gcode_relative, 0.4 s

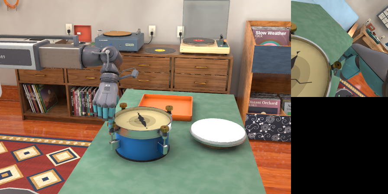R 574 -392 141, -1 1 -100, -34 -94 -1, 8, tips 15 29 122, 15 66 123, 6 36 86, -9 31 78, -18 32 70. Base. Camera 443 -1351 592, 24 91 -35, 97 -25 0

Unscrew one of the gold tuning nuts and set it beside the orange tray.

G91 G1 X0.8 Y-0.2 Z0.0 A-0.1 B-0.3 C34.6 S0.0
M100 (thumb) 0.8 2.4 -1.1
M100 (index) 0.7 -2.6 -0.9
M100 (middle) 1.1 -2.5 -3.7
M100 (ring) 0.1 -0.6 -2.4
M100 (little) 1.9 -0.8 -4.6
